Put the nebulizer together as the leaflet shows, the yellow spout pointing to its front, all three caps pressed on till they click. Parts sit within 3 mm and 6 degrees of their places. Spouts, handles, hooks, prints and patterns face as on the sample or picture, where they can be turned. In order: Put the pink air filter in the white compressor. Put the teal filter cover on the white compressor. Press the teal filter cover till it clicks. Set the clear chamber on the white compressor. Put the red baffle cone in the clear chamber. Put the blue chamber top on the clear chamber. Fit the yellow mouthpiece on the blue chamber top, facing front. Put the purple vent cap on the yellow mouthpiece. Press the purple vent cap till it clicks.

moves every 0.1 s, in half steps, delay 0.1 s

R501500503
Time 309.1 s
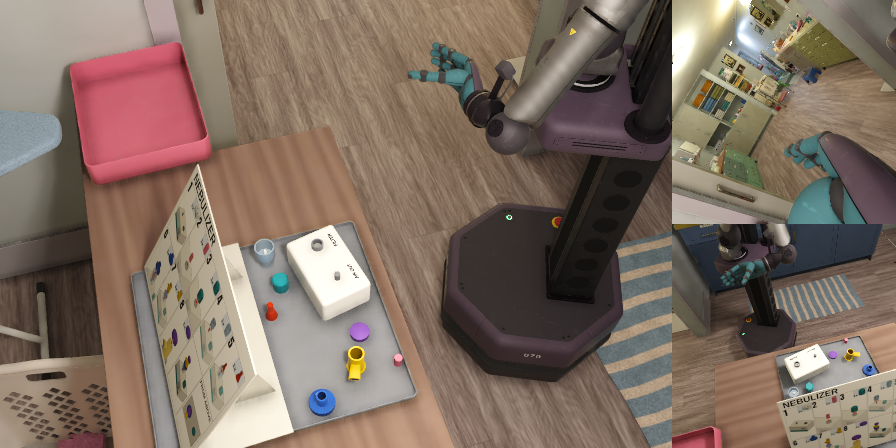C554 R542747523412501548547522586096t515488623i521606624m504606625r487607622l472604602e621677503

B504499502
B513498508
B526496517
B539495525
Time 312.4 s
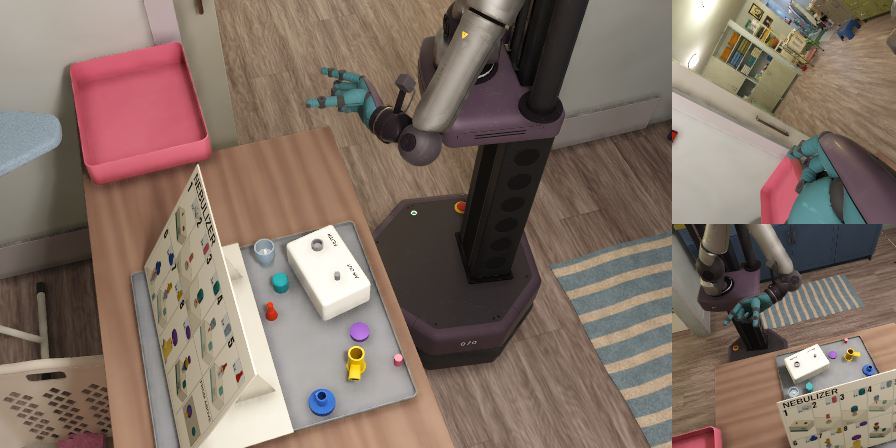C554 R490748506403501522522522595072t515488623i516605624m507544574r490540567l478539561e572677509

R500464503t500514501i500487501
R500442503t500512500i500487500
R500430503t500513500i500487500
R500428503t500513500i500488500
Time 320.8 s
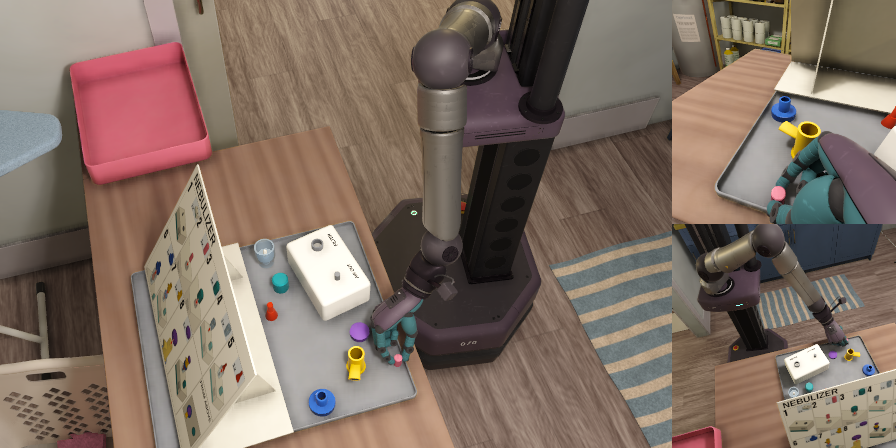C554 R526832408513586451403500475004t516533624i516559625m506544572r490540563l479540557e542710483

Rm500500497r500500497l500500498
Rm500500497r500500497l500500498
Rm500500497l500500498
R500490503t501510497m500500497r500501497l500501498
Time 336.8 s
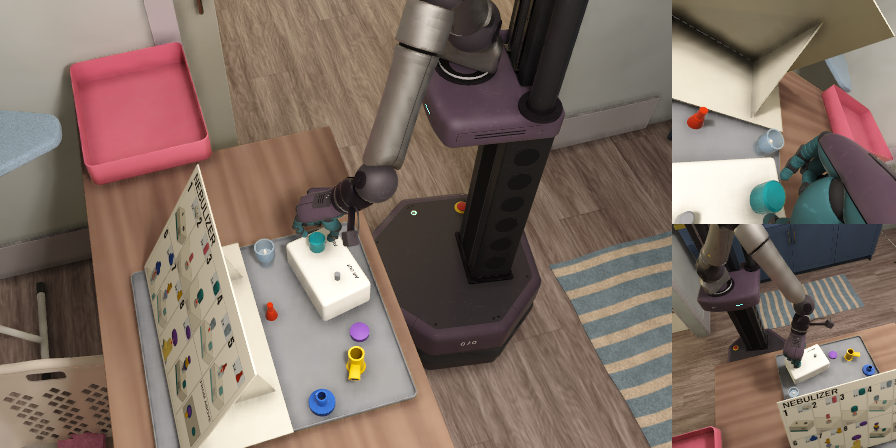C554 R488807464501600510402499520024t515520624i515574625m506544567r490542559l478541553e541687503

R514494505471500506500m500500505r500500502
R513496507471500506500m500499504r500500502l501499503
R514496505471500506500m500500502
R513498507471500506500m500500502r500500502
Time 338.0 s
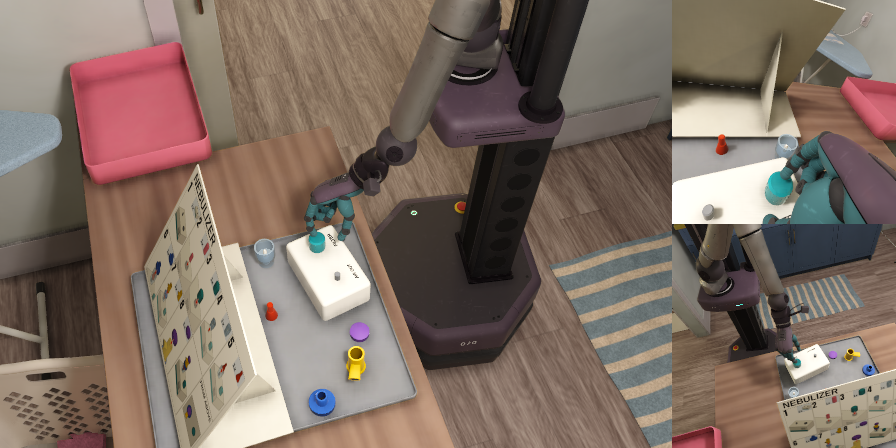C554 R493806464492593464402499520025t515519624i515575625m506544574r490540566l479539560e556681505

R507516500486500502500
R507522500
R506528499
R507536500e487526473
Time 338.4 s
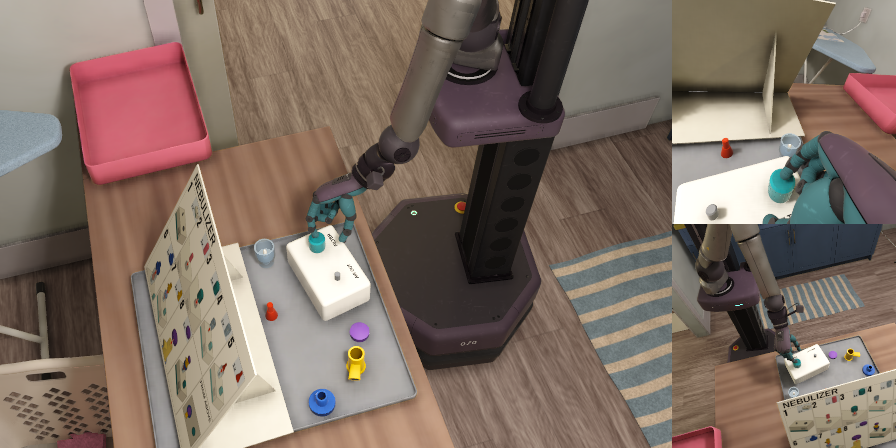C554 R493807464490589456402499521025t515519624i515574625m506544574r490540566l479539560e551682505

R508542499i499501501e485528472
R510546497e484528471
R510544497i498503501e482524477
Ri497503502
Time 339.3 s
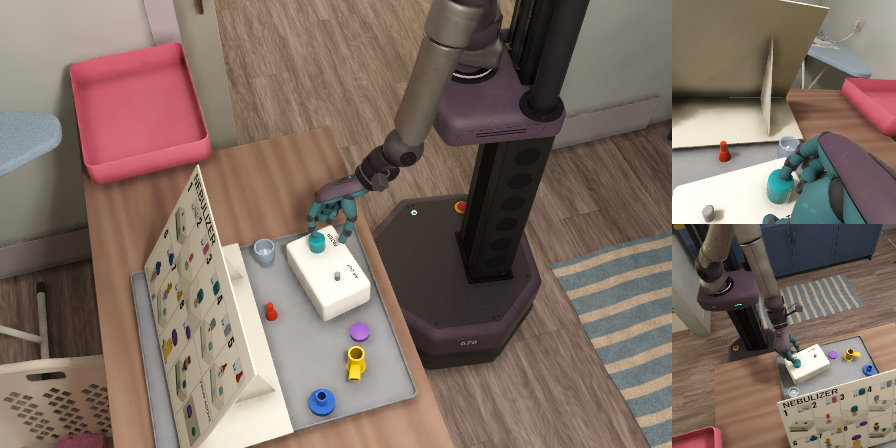C554 R493808464484588455403494521025t515519624i517573624m506544574r490540566l479539560e551684502

R509522494i493515501
R501502496i493516500
R489480502502494487500i493516500
R459470512500488490500i495515499
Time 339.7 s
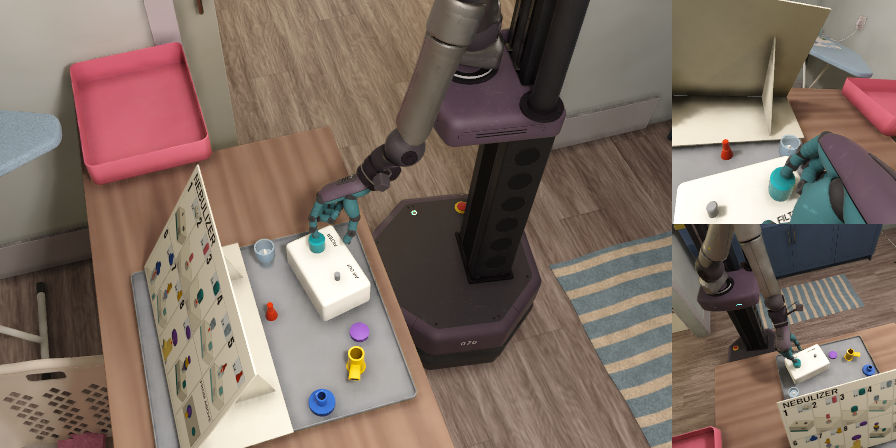C554 R495808464486588455402495521033t514513624i515578626m506544574r490540566l479539560e553683503

R422468525495480494500
R397478537494474495500i502496500
R384496542494468498500i503491500
R382514541494468501500i503491500
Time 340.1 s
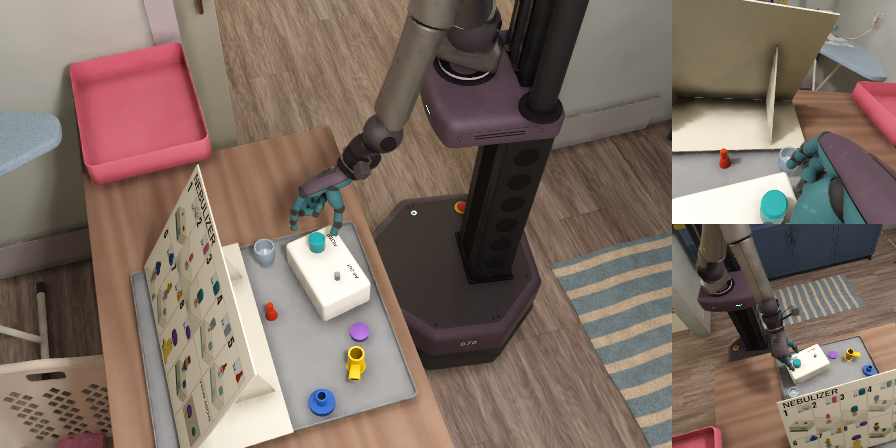C554 R485804466494588454401499512041t515512624i512591625m506544574r490540566l479539560e544680512

R388526540494468501500i502495500
R401530535494472501500
R417530529494476501500
R438526524494480501500
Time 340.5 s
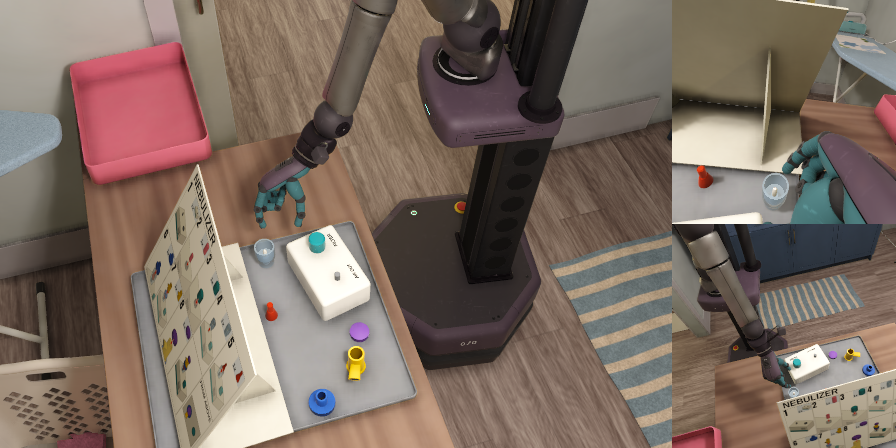C554 R467808472503587451400500495036t515512624i515582626m506544574r490540566l479539560e521684526

R456522517497486500500
R472514515497490500500
hold
R494502505
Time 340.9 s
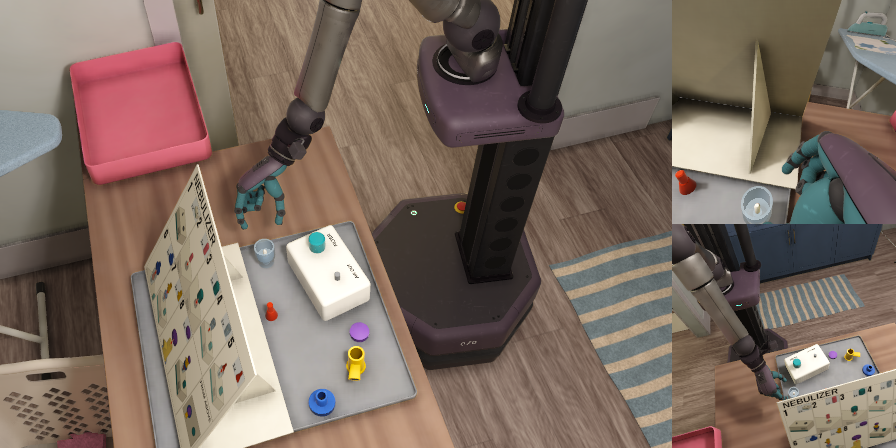C554 R458812475507586450401500485036t515512624i515582626m506544574r490540566l479539560e509690536

hold
hold
hold
hold
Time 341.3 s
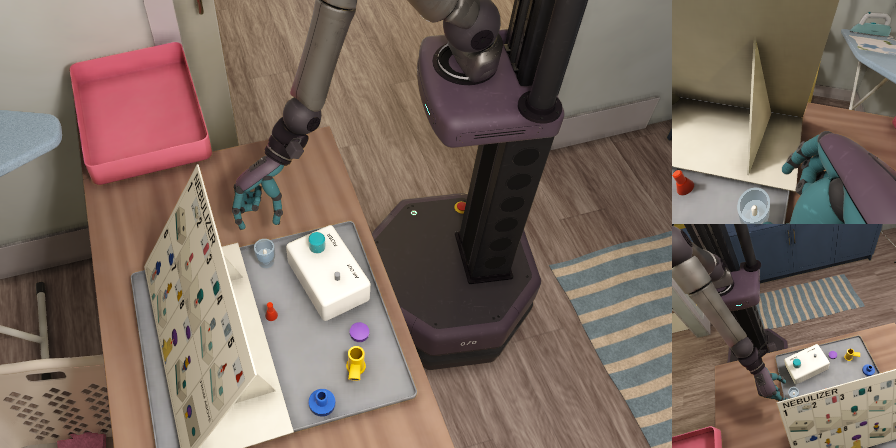C554 R457812475508586450401499484036t515512624i515582626m506544574r490540566l479539560e508690537

hold
R506512495
R508526486
R511542478
R510550473
R509550474
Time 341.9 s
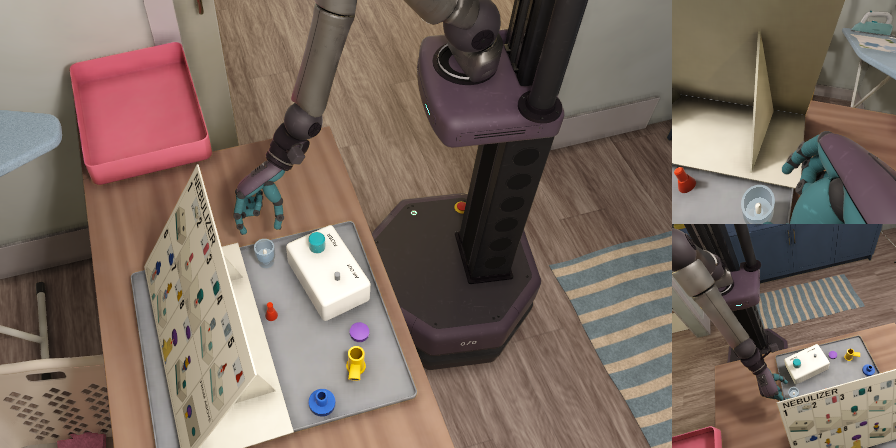C554 R458815473508586450401499484036t515512624i515582626m506544574r490540566l479539560e506693534

R506544475
R505534479
R505526486
R503516492
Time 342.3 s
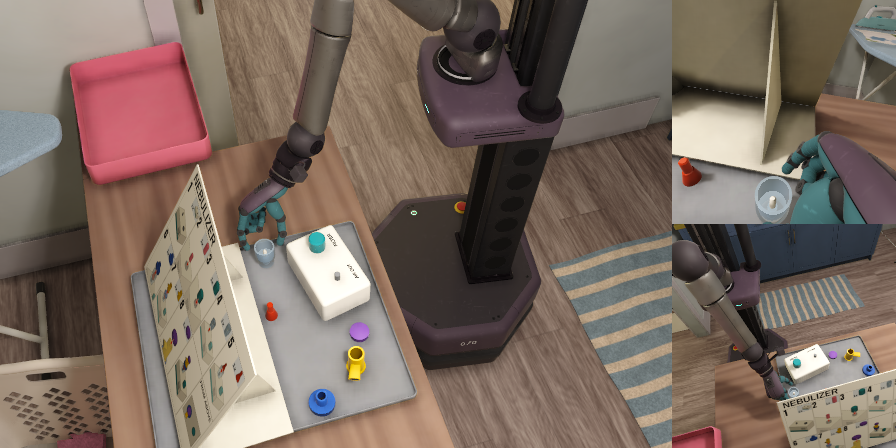C554 R459823469508586450401499484036t515512624i515582626m506544574r490540566l479539560e503699528

hold
hold
hold
hold
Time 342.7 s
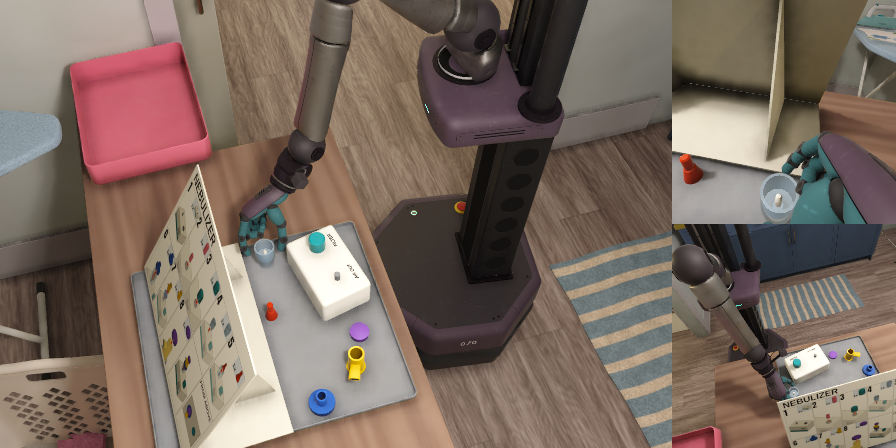C554 R459825468508586450401499484036t515512624i515582626m506544574r490540566l479539560e503701526

Rt501504500i500496500
hold
Rt500504500i500495500
Rt500504500i500495500
Ri500494500
Rt500504500i500494500
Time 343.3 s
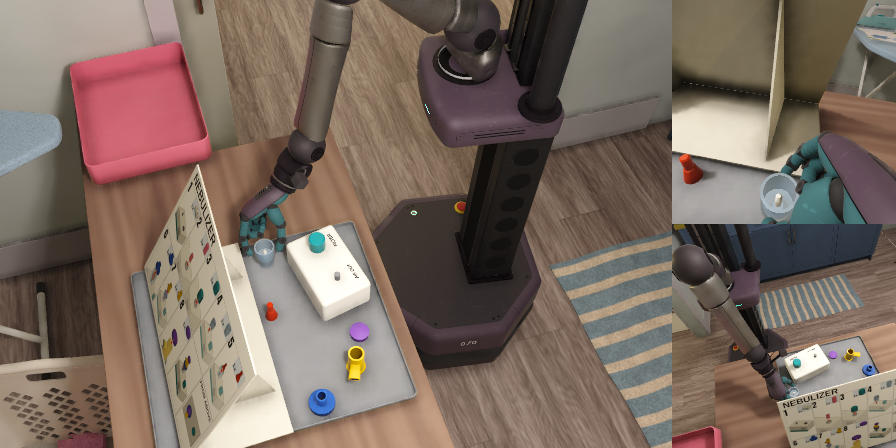C554 R459825468508586450401499484029t515516624i515577626m506544574r490540566l479539560e503701526

Rt500504500i500494500
Rt500499500i500498500
Rt500504500i500495499m500500499r500500499l500500499
Rt500509499i501491498m500500497r500500497l500500497
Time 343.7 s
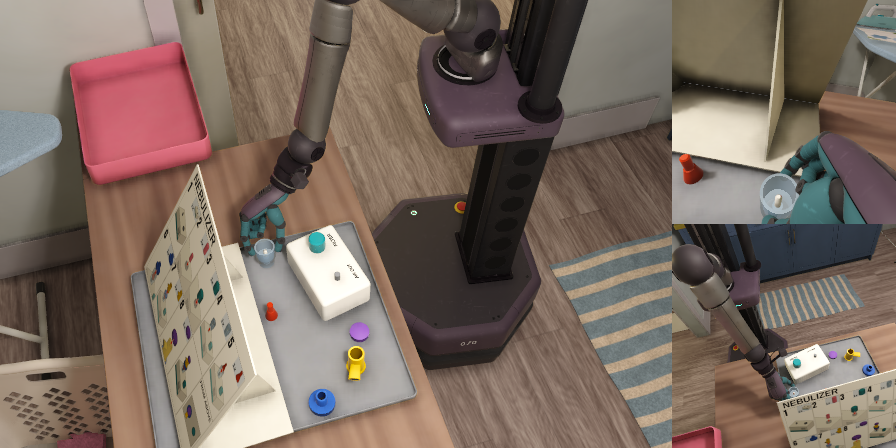C554 R459825468508586450401499484026t515518625i515573626m506544574r490540566l479539560e503701526

Rt501513498i501488497l501500497
Rm500500497r500500497
Rt501513498i501488498m500500497r500500497l501501498
Rm500500497l501500498
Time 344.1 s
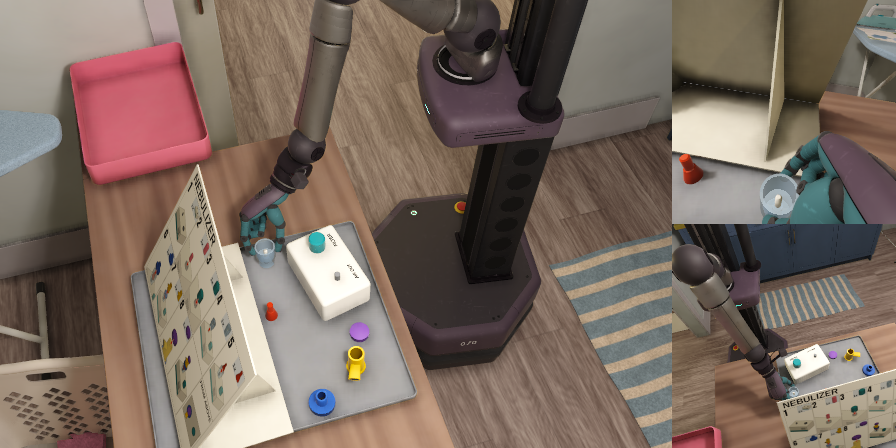C554 R459825468508586450401499484023t515519625i515571625m506544571r490540563l479539557e503701526

Rm500500497r500500497l500500498
Rm500500497r500500497l500500498
hold
Rm500500497r500501497l500501498
R502496501
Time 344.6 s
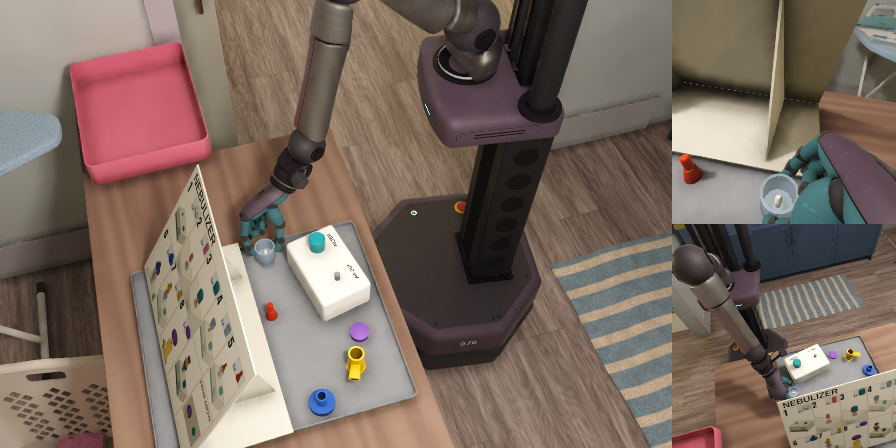C554 R459825468508586450401499484023t515519625i515571626m506544567r490540559l479540554e503701526

R502482501m500500497l500501498
R504464501498502499500
R513436499498504499500m500501498r500501499l500501499
R523414495500506500500
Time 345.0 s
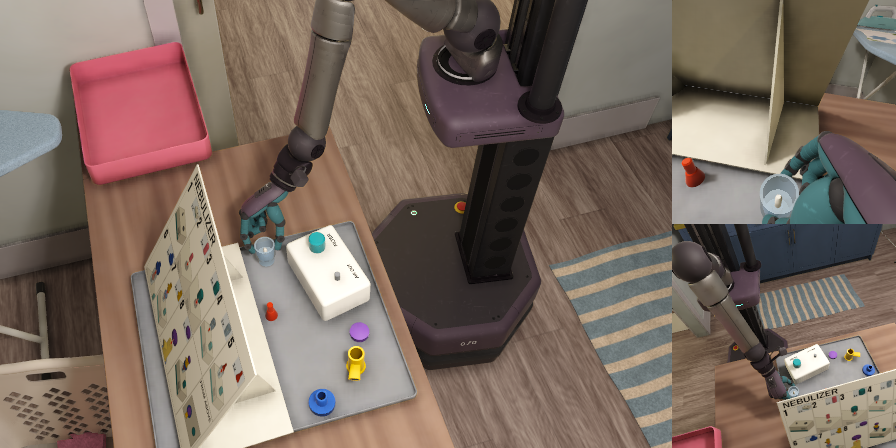C554 R459822468507586449401500485023t515519625i515571626m506544564r490541557l478541552e504699527

R537392490500508500500
R545382485501510498500r500501499
R554378483501512498500
R561384480500514500500
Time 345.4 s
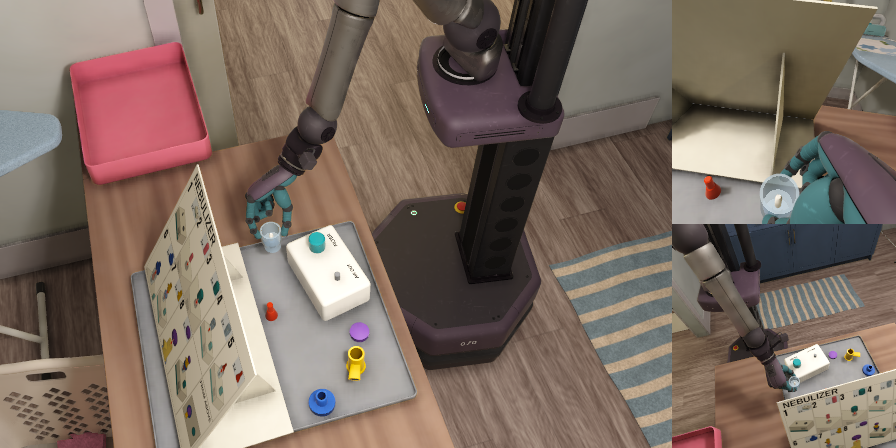C554 R465805466505586449401500489024t515519625i515571626m506545563r490542556l478542551e516687527

R581408472500514500500
R602438465500514500500
R614474461500514500500
R614502461500512500500
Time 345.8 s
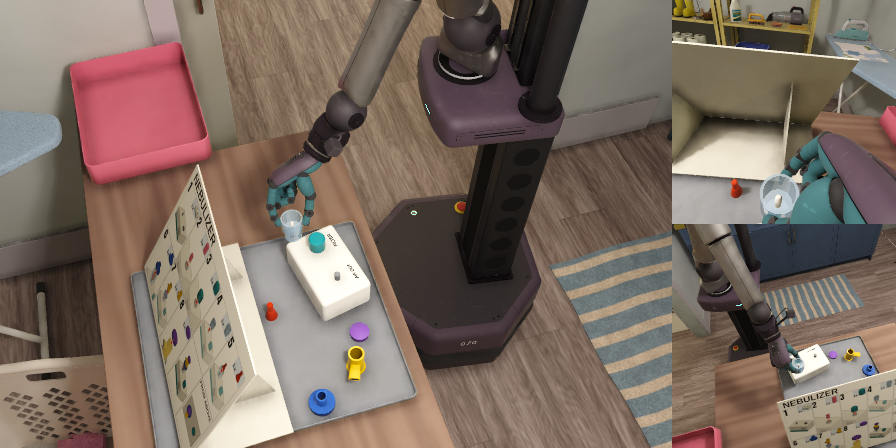C554 R475792462502586449400500496024t515519625i515571626m506545563r490542556l478542551e538675524

R601520466500510500500
R581526472500508500500
R560524482500506500500
R541520488500506500500
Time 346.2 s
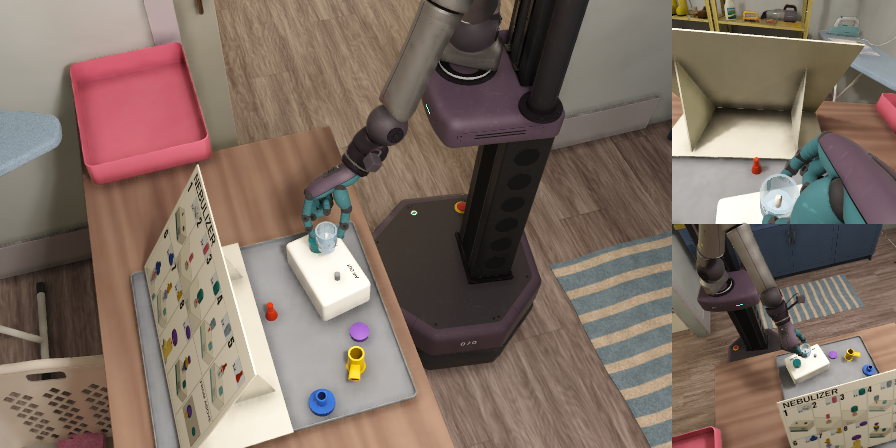C554 R493794455498586449400500503024t515519625i515571626m506545563r490542556l478542551e554675515

R525512493
hold
hold
hold
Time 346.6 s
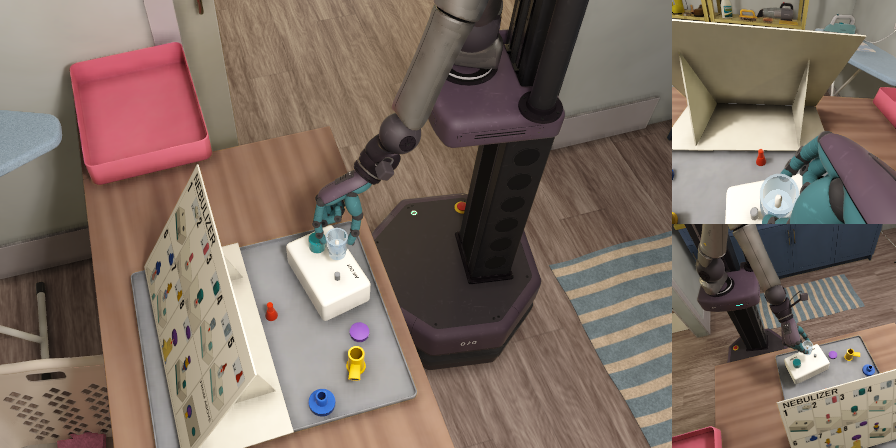C554 R497796453497586449400500505024t515519625i515571626m506545563r490542556l478542551e558677511

hold
R501504491
R501510478
R501516464
R502520457
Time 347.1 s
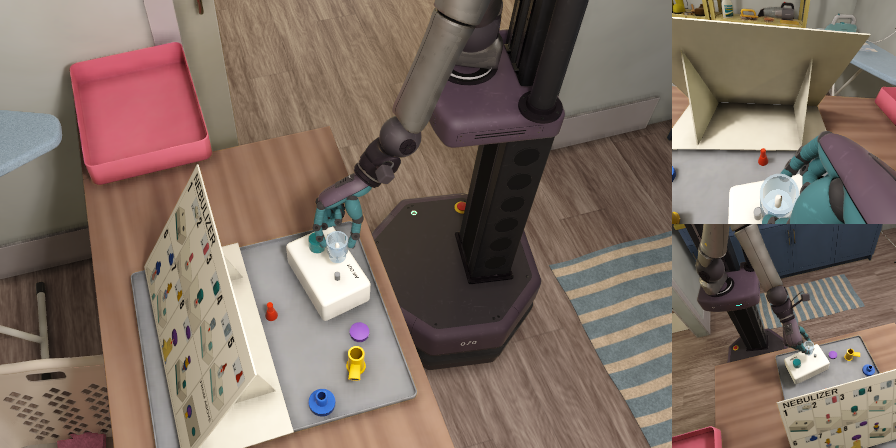C554 R497797451497586449400500505024t515519625i515571626m506545563r490542556l478542551e558678510

R501522464
R500522476
R500520490
R501518498
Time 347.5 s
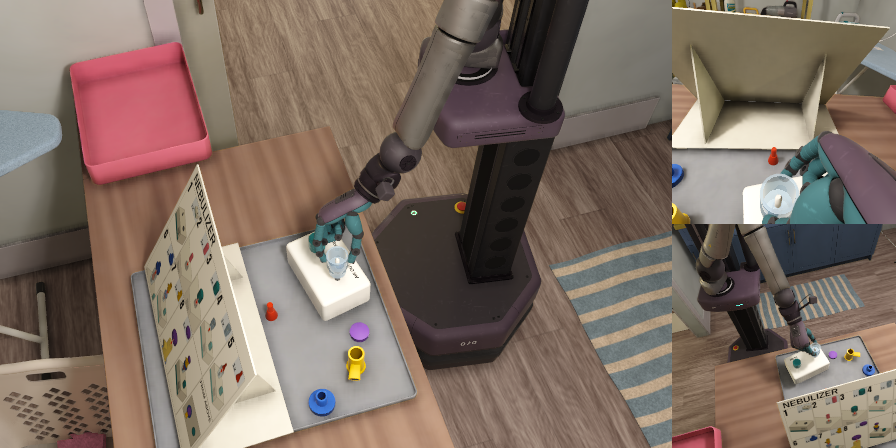C554 R497801445497586449400500505024t515519625i515571626m506545563r490542556l478542551e559681504

R502518501
R502518501
R500516503
Rt499513497i502488497r499501500
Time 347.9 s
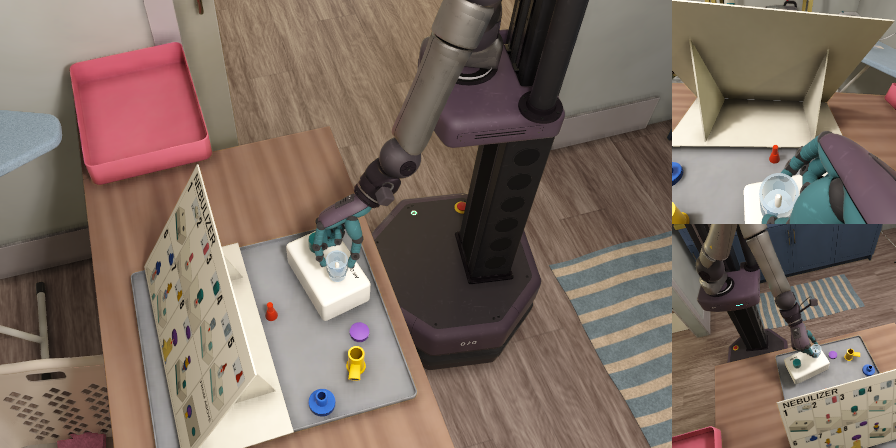C554 R497803445497586449400500505024t516519625i515571626m506545563r490542556l478542551e557683502

hold
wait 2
Rt498509499i501491499
Rt499503500i500497500
Rt500499500i500501500
